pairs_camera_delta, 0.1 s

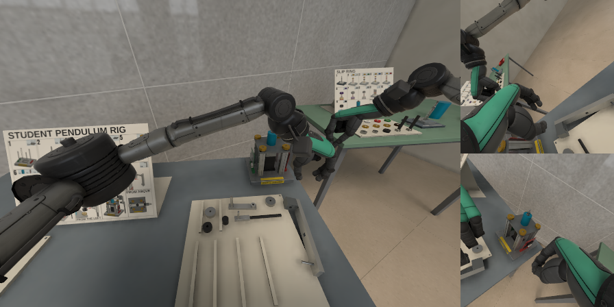R 323 -31 479, -14 86 49, -53 -48 70, 0, tips 14 45 123, 18 52 125, 7 51 124, -10 43 56, -22 42 51. L 203 56 396, 9 76 65, -100 9 3, 30, tips 15 -24 124, 24 -69 125, 6 -69 125, -10 -40 66, -22 -39 60. Base. Head 6 21. Camera 1211, -3 -82 -57

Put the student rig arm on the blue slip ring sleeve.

R: position x=+0 y=+0 z=+0 thumb thumb_x=+5 thumb_y=+28 thumb_z=-15 index index_x=+1 index_y=-15 index_z=-7 middle middle_x=-2 middle_y=-12 middle_z=-7 ring ring_x=+0 ring_y=+0 ring_z=+0 little little_x=+1 little_y=-1 little_z=+0 | L: position x=+5 y=+53 z=+16 rotation rx=+0.8 ry=+4.7 rz=+4.0 grip=-1 thumb thumb_x=+0 thumb_y=+0 thumb_z=+0 index index_x=+0 index_y=+0 index_z=+0 middle middle_x=+0 middle_y=+0 middle_z=+0 ring ring_x=+0 ring_y=+0 ring_z=+0 little little_x=+0 little_y=+0 little_z=-1 | base forward=+0 left=+0 turn_left=+0.0
